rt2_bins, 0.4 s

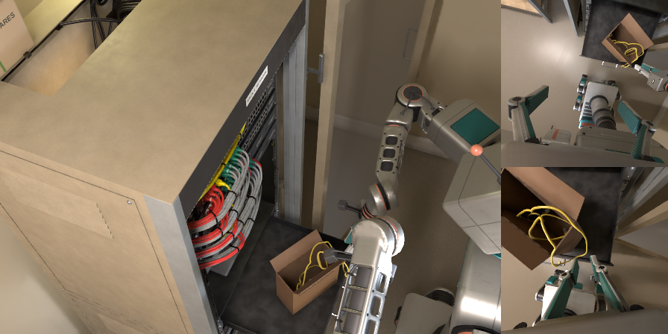R 455 -84 150, 23 13 -96, 33 -94 -5, 28. L 357 218 468, 0 0 -100, 0 -100 0, 144. Camera 319 782 1645, 29 -54 -79, -91 -41 -6

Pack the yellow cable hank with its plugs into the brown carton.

0 139 128 95 135 132 105 205 128 128 128 128 128 128 0
